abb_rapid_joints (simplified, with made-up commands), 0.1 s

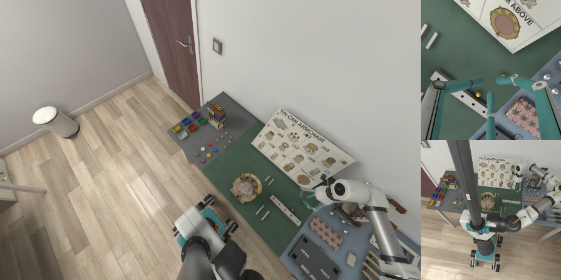R joints 111 54 -107 95 -82 85 -60, 550 -246 889, -1 0 -100, 17 -98 -1, 25, tips 0 -19 199, 17 9 200, -16 9 200. Torso joints 268. Base. Camera 115 38 1772, 30 33 -89, 74 -68 -1
MoveAbsJ [111.1,54.1,-106.7,95.3,-81.6,84.9,-60.5], v10, fine, tool0;
g_MoveTo 25.2;
Set_thumb [0.0,-18.9,199.4];
Set_index [16.8,9.3,199.6];
Set_middle [-16.3,9.4,199.7];
Set_torso [267.8];
Set_base [0.0,0.0,0.0];

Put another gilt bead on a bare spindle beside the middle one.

MoveAbsJ [108.1,55.2,-107.4,92.0,-83.7,82.3,-64.7], v300, fine, tool0;
g_MoveTo 26.0;
Set_thumb [0.0,-19.7,200.1];
Set_index [17.1,9.3,199.6];
Set_middle [-16.0,9.1,199.3];
